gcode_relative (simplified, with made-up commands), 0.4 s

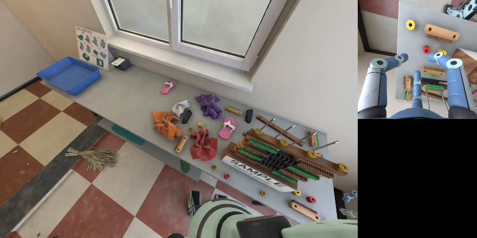R 110 -489 141, 3 0 -100, 61 79 2, 45, tips 0 -31 147, 27 16 147, -26 15 147. Base. Camera 42 220 774, 54 8 -84, 14 -99 0

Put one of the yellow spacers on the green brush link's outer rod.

G91 G1 X-56.7 Y-13.3 Z-65.6 A0.7 B1.1 C2.7 S45.9
